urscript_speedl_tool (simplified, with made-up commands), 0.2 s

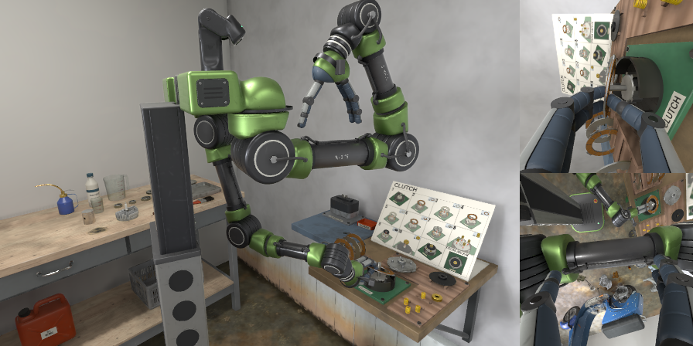R 164 89 777, 0 100 0, 94 0 35, 126, tips 0 -75 146, 12 74 147, -12 74 147. L 376 650 1010, 78 22 59, -18 98 -12, 0, tips 0 7 143, 12 -7 146, -12 -7 146. Base. Camera 1576, -1 27 96, 100 4 0

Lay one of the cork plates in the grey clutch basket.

right: speedl(in_tool([0.000, 0.000, 0.000, 0.00, 0.00, 0.00]), a=5)
right: rq_move(0)
right: set_thumb([0.000, 0.000, 0.000])
right: set_index([0.000, 0.000, 0.000])
right: set_middle([0.000, 0.000, 0.000])
left: speedl(in_tool([-0.001, 0.044, 0.006, 0.00, 0.00, 0.00]), a=5)
left: rq_move(255)
left: set_thumb([0.000, 0.000, 0.000])
left: set_index([0.000, 0.000, 0.000])
left: set_middle([0.000, 0.000, 0.000])
set_base([0.000, 0.000, 0.00])
